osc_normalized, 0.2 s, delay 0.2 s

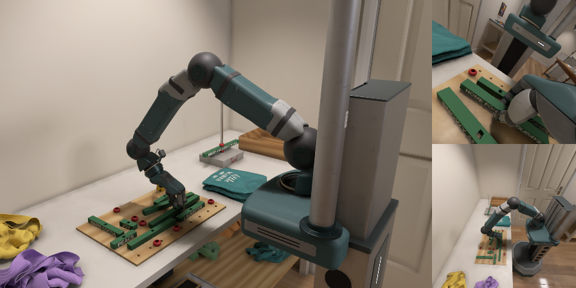R 457 75 778, -1 -20 -98, -100 1 0, 6, tips 15 32 125, 15 62 126, 7 44 67. Base. Camera -283 837 1371, 57 -75 -33, -80 -61 0

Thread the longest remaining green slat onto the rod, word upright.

[0.048, -0.040, 0.093, -0.080, -0.073, -0.165, 1.00, 0.000, 0.000, 0.000, 0.000, 0.000, 0.000, 0.000, 0.000, -0.007, 0.000, 0.000, 0.000]
